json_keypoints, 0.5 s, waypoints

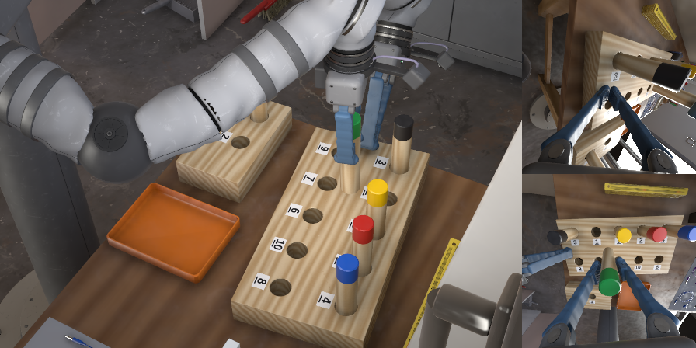R 627 -119 192, 2 0 -100, -1 -100 0, 28. L 640 18 65, -9 -66 -75, -10 -74 67, 0. Camera 749 -983 1073, -19 65 -73, 97 23 -5
{"right": {"points": [624.8, -119.2, 311.8, 627.1, -94.9, 191.9, 626.9, -143.1, 191.8]}, "left": {"points": [651.5, 96.6, 154.7, 639.1, 10.1, 71.7, 641.2, 24.9, 58.4]}}

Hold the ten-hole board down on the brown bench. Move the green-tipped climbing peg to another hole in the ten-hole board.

{"right": {"points": [576.6, -145.6, 285.5, 576.1, -135.3, 165.5, 576.0, -155.3, 165.5]}, "left": {"points": [651.5, 96.6, 149.7, 639.1, 10.1, 66.8, 641.1, 24.9, 53.5]}}
